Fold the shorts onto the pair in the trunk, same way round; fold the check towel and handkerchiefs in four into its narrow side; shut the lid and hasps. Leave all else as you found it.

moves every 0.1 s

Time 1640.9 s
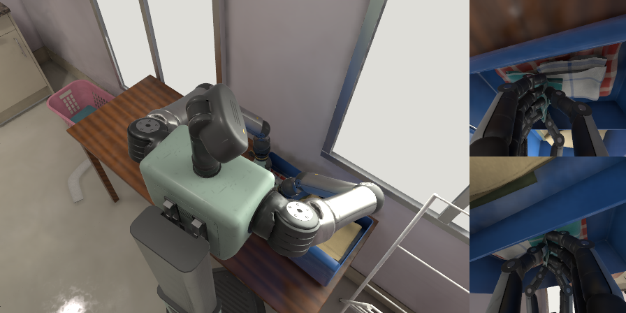C553 R541846453474591533412492453000t500490646i523506645m500507649r477504644e599734384 L530847472504597476588508548000t500504644i523489647m500490650r477490647e473723483

R502502502500498499500 L501502501501497499500
R504503501500498499500 L501502500500497499500
R503503502500497499500 L501502501500498499500
R502502502 L501502501500498499500
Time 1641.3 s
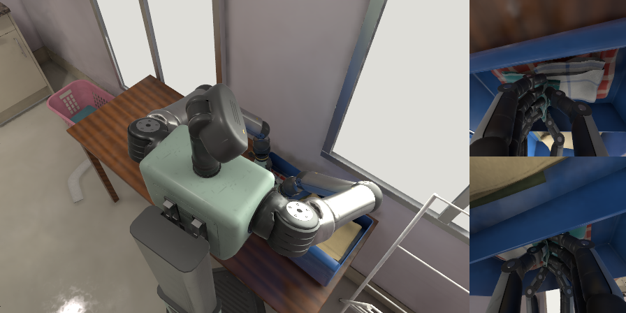C553 R542848454474591532414493449000t500490646i523506645m500507649r477504644e598734385 L531848472506597476586507551000t500504644i523489647m500490650r477490647e472725483

R502501502500498500500
L500500500500499500500
hold
R499500499
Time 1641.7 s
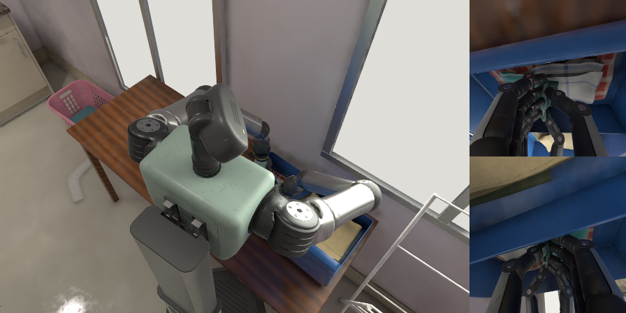C553 R543848454473591532415493448000t500490646i523506645m500507649r477504644e598734386 L532848473507597476585507552000t500504644i523489647m500490650r477490647e472725483

hold
Rt500500498m500496498
Rt500496499m500503500
hold
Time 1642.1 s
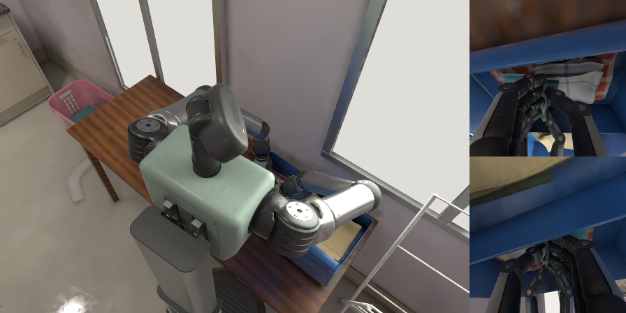C553 R543849454473591532415493448001t500488645i523506645m500507648r477504644e597734386 L531848473507597476585507552000t500504644i523489647m500490650r477490647e472725483

Rt500496499
Rt500495499m500503500
Rt500494499
Rt500493500
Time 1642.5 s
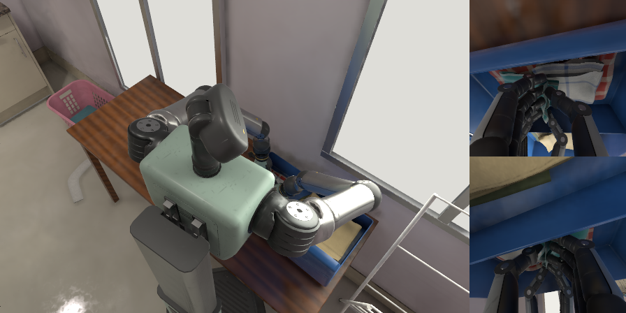C553 R543849454473591532415493448009t500484645i523506645m500510648r477504644e597734386 L531848473507597476585507552000t500504644i523489647m500490650r477490647e472725483

Rt500492500m500500499
Rt500492501
Rt500491501
Rt500491500m500499499
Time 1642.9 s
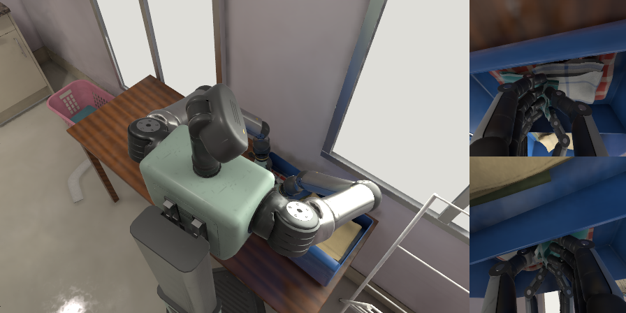C553 R543849454473591532415493448018t500474645i523506645m500510647r477504644e597734386 L531848473507597476585507552000t500504644i523489647m500490650r477490647e472725483

Rt500492500
Rt500493499
Rt500495500
hold
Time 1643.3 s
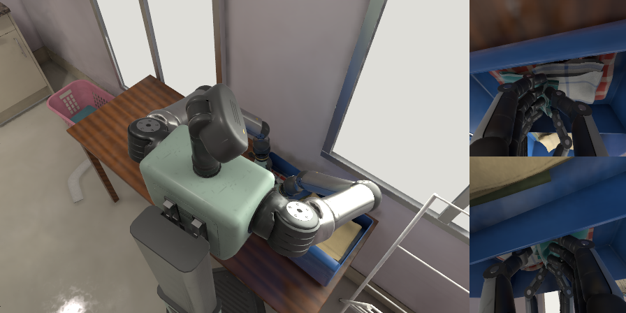C553 R543849454473591532415493448025t500466645i523506645m500509647r477504644e597734386 L531848473507597476585507552000t500504644i523489647m500490650r477490647e472725483

hold
Lt500504499m500497500
hold
Lt500504499m500497500
Lt500506500m500497500
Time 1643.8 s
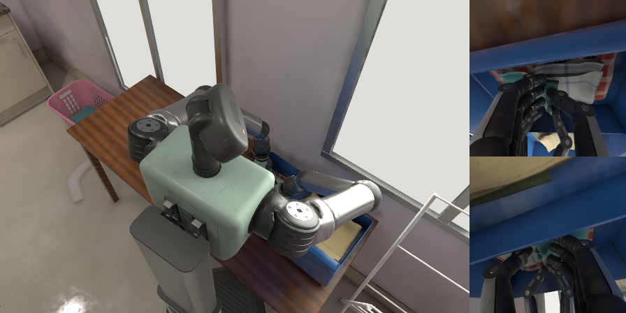C553 R543849454473591532415493448025t500466645i523506645m500509647r477504644e597734386 L531848473507597476585507552001t500507643i523489647m500488650r477490647e472725483

Lt500507501m500497500
Lt500508501
Lt500508501m500498499
Lt500508501m500499499
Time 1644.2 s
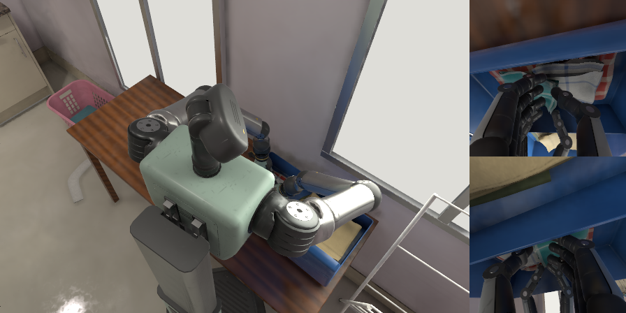C553 R543849454473591532415493448025t500466645i523506645m500509647r477504644e597734386 L531848473507597476585507552013t500515644i523489647m500485650r477490647e472725483

Lt500508501m500500499
Lt500509501m500502499
Lt500509501m500502499
Lt500508500m500502498
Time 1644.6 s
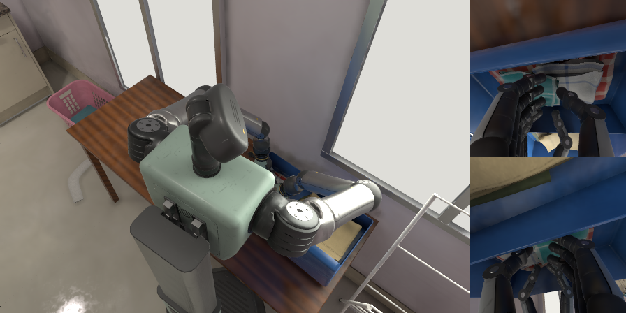C553 R543849454473591532415493448025t500466645i523506645m500509647r477504644e597734386 L531848473507597476585507552020t500523645i523489647m500486649r477490647e472725483

Lt500508500m500502499
Lt500508500m500502499
R499497499 L499497499t500507500
R499494500 L499495499m500501499
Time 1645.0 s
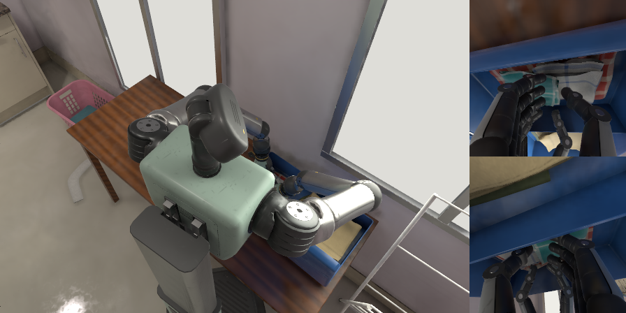C553 R543848454473591532415493448025t500466645i523506645m500509647r477504644e598734386 L531848473507597476585507552026t500532645i523489647m500488647r477490647e472725483

R499492500 L500492500
R499490500 L500489500
R499487501 L499486500
R500484501 L499484500
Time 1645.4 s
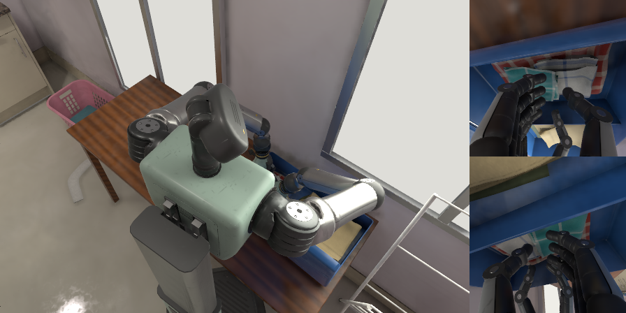C553 R543843455473591532415493448025t500466645i523506645m500509647r477504644e599731385 L532843473507597476585507552028t500534645i523489647m500489646r477490647e471722485

R500481500 L500481500
R500479499499500499500 L500479499
R501477499498496497500 L497478500502497500500
R503476498497492495500e501477513 L494478502503493500500
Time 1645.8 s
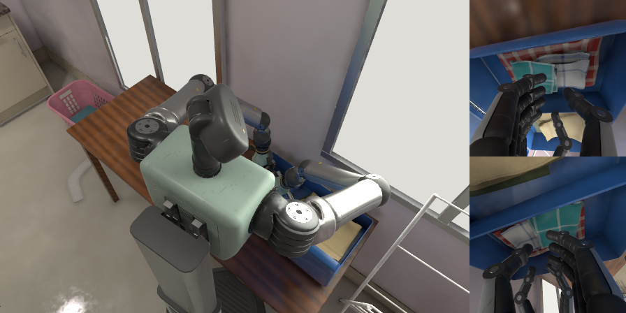C553 R544834455475592529417495445025t500466645i523506645m500509647r477504644e602726386 L531834473508597479583506555028t500534645i523489647m500489646r477490647e468716488

R506475496496490494500 L488478504504490500500
R510476493495489493500 L483479507504489501500
R512477491495490493500 L481480508504490501500
R513479491496491494500 L482482508504492500500
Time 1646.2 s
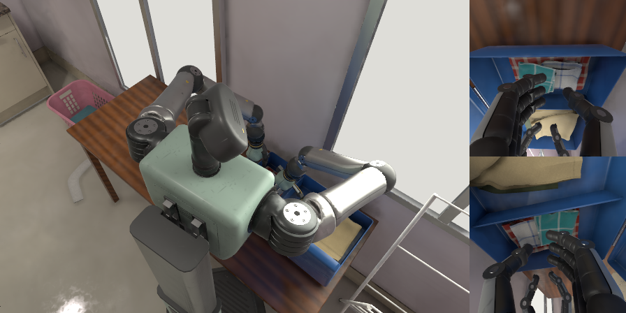C553 R548824452481596519426499433025t500466645i523506645m500509647r477504644e603715390 L524825477510599486574502568028t500534645i523489647m500489646r477490647e458710492

R513483491497493495500 L483486507503493500500
R510486492497494496500 L485489506502495501500
R508489494497495497500 L488491505502496501500
R506492496498497498500 L491493504501497500500
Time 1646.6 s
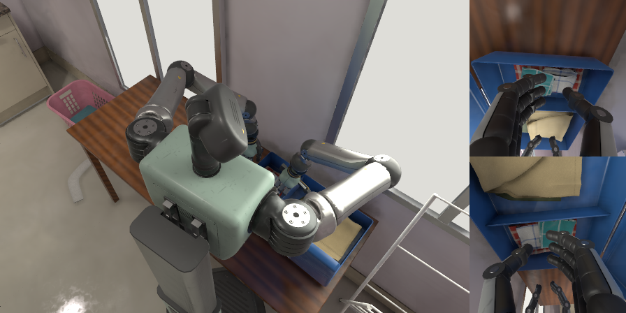C553 R553818449484598514432500427025t500466645i523506645m500509647r477504644e604708390 L519821480510599490568500573028t500534645i523489647m500489646r477490647e451707494

R502496497
R500498498500499499500
hold
R500500499500500500500
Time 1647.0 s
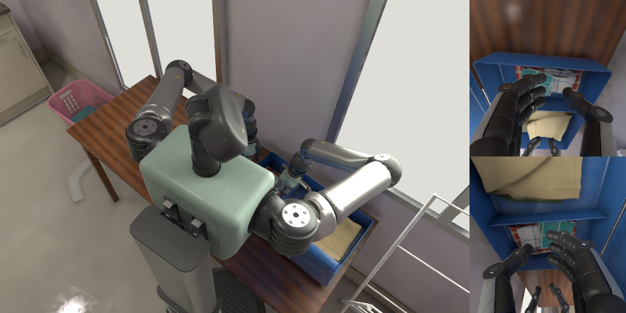C553 R553818448485598514432500426025t500466645i523506645m500509647r477504644e604707390 L518821480511599490568500574028t500534645i523489647m500489646r477490647e449706495

R500499499 L499499499t500491500i500488500m500488500r500486500
R501497499500501500500 L497498500500500499500t500494500i500485500m500484500r500483500
R502494499501503500500 L496497502499500498500t500499500i500483500m500483500r500483500
R503492498501505500500 L494496503498500497500t500506500i500485500m500485500r500485500
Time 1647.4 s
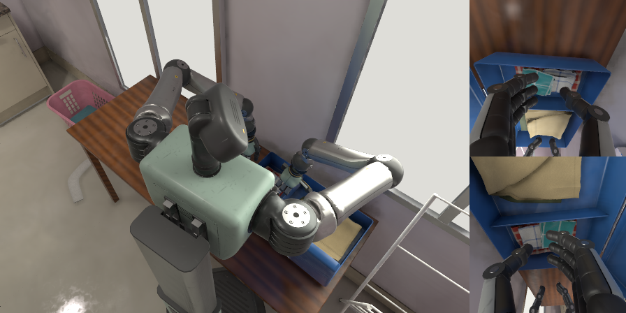C553 R554817448485598514431500428025t500466645i523506645m500509647r477504644e605707390 L517820481512599489568500573036t500529645i523476647m500476647r477476647e447706495

R504490497500506500500 L491495504497500496500t500510500i500487500m500487500r500486500
R506487497500507499500 L489494505496500495500t500512500i500487500m500487500r500486500
R507485498501508499500 L487492506495500495500t500510500i500490500m500490500r500489500
R509482498501510499500 L485491507494500494500e472495500
